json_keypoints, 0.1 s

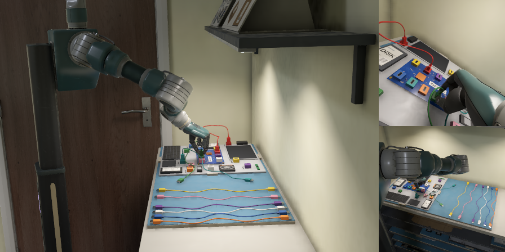R 490 -103 61, 10 9 -99, 94 -34 6, 2, tips 15 36 123, 16 60 125, 7 45 63, -10 43 56, -22 41 51. Camera -209 -1780 593, 35 91 -23, 93 -37 -3
{"arm": {"points": [478.2, -113.9, 179.6, 479.5, -99.6, 60.0, 500.0, -107.0, 61.3], "thumb": [15.3, 35.6, 123.4], "index": [15.9, 59.5, 125.4], "middle": [6.6, 45.4, 62.6], "ring": [-9.9, 43.1, 55.9], "little": [-21.7, 41.3, 50.8]}}

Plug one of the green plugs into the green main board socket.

{"arm": {"points": [474.4, -114.5, 171.5, 478.1, -101.2, 51.9, 496.9, -108.0, 53.4], "thumb": [19.4, 67.2, 108.4], "index": [22.5, 26.8, 108.6], "ring": [-10.2, 42.5, 56.2], "little": [-22.0, 41.4, 50.6]}}
